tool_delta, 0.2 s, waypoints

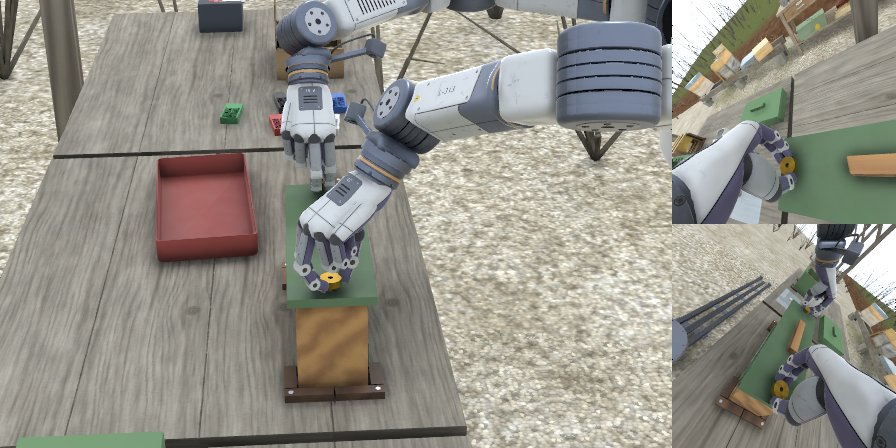R -31 684 1495, 0 100 0, 4 0 -100, 20, tips 16 29 124, 24 64 126, 6 63 126, -10 43 56, -22 42 51. L -16 682 1203, 0 100 1, 87 0 49, 19, tips 14 -29 124, 23 -63 125, 6 -62 124, -10 -43 56, -22 -42 51. Base. Camera 850, -1 45 89, 100 1 0

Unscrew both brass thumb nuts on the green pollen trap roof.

R500500500500500437485t500512497i499493498m500493497r500500500l501499500 L502498500500499437485t505481494i499509497m500506498r500500500l501501501 B500500500
